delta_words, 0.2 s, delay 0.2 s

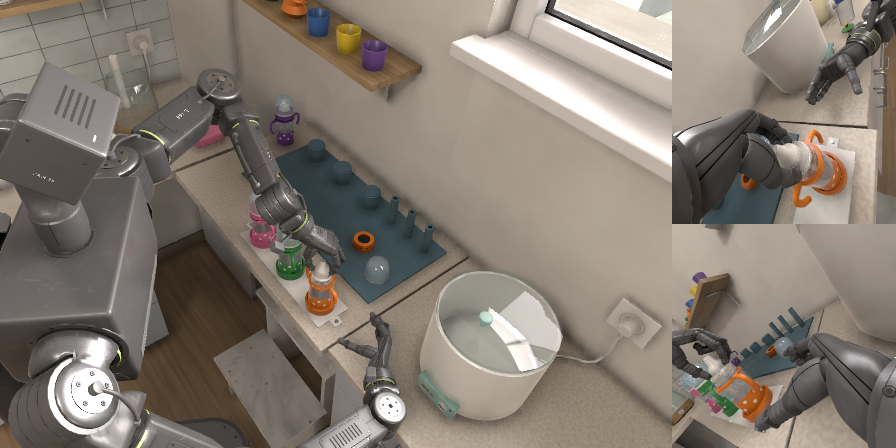R 97 953 608, -66 14 74, 75 0 66, 81, tips 12 -8 104, 18 87 105, 3 88 105, -10 88 102, -23 85 87. L 15 892 726, 0 100 0, -100 0 5, 32, tips 12 -15 104, 20 -60 105, 5 -61 105, -9 -36 47, -18 -35 43. Base. Camera 1028, 4 72 69, 100 -5 0

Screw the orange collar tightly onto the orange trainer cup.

R left 17 down 3 away 40 cw 1t500500500i500500500m500500500r500500500l500502500 L right 37 down 9 away 63 open 37t500517500i500478500m500480500r500502506l500502504 B500500500
